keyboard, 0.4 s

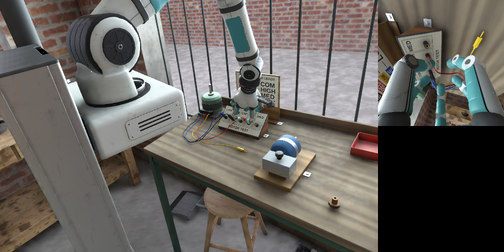R 158 527 1002, -6 91 40, -100 -8 3, 47, tips 0 -32 146, 30 -10 147, 19 26 146, -19 26 147, -30 -9 147. Base. Camera 663, -7 48 88, 99 15 0

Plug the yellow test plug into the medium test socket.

> a14 f8 s23 k10 e14 l11
